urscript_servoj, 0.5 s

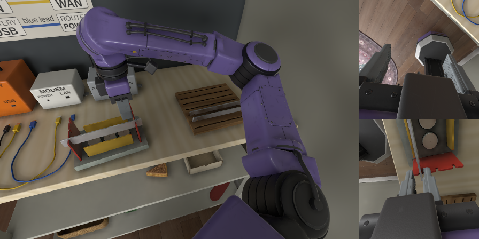R joints 116 46 88 101 -24 -127 33, 474 -178 152, 1 0 -100, 94 -35 1, 18. L joints 157 32 33 76 2 -120 60, 511 297 264, 0 0 -100, 0 -100 0, 94. Torso joints 629. Base. Head -42 46. Camera 110 -55 486, 52 -46 -72, -67 -74 0
servoj([2.0198, 0.8034, 1.5278, 1.7609, -0.4234, -2.2231, 0.5691]) # right
rq_move(207) # right
servoj([2.7377, 0.5539, 0.5709, 1.3241, 0.0393, -2.0926, 1.0385]) # left
rq_move(0) # left
set_torso([0.629])
set_base([0.000, 0.000, 0.0000])
set_head([-0.7329, 0.8019])

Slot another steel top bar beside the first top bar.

servoj([2.0364, 1.2336, 1.5000, 1.9784, -0.4075, -2.3410, 0.4638]) # right
servoj([2.7385, 0.5556, 0.5707, 1.3270, 0.0363, -2.0901, 1.0381]) # left
set_base([0.000, 0.000, 0.0001])
set_head([-0.7319, 0.8017])
